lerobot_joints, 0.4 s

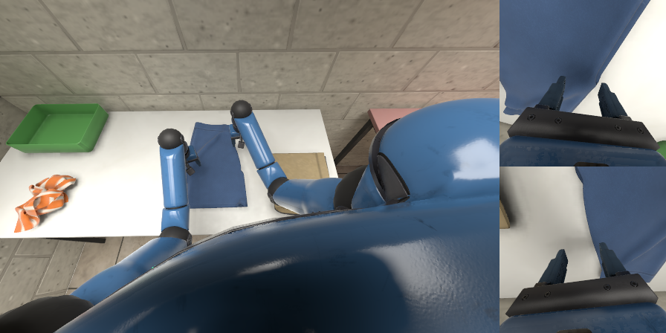R joints -6 18 98 0 -110 16, 551 -166 91, 10 1 -99, 18 98 3, 61. L joints -17 16 102 -1 -111 15, 519 85 90, 11 -1 -99, 3 100 -1, 62. Torso joints 674. Base. Head -22 63. Camera 89 -24 779, 42 -17 -89, -38 -93 0
{"right_j1.pos": -6.0, "right_j2.pos": 18.3, "right_j3.pos": 98.2, "right_j4.pos": 0.0, "right_j5.pos": -110.5, "right_j6.pos": 16.4, "right_grip.pos": 65, "left_j1.pos": -17.2, "left_j2.pos": 16.0, "left_j3.pos": 101.5, "left_j4.pos": -1.5, "left_j5.pos": -111.4, "left_j6.pos": 15.2, "left_grip.pos": 66, "t1.pos": 673.5, "forward.pos": 0.0, "left.pos": 0.0, "turn_left.pos": 0.0, "pan.pos": -22.0, "tilt.pos": 63.0}

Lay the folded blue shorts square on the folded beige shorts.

{"right_j1.pos": -8.3, "right_j2.pos": 16.1, "right_j3.pos": 100.4, "right_j4.pos": -2.3, "right_j5.pos": -112.3, "right_j6.pos": 1.4, "right_grip.pos": 65, "left_j1.pos": -16.3, "left_j2.pos": 18.7, "left_j3.pos": 96.6, "left_j4.pos": -2.6, "left_j5.pos": -110.9, "left_j6.pos": 28.3, "left_grip.pos": 66, "t1.pos": 673.5, "forward.pos": 0.0, "left.pos": 0.1, "turn_left.pos": 0.0, "pan.pos": -22.1, "tilt.pos": 63.0}
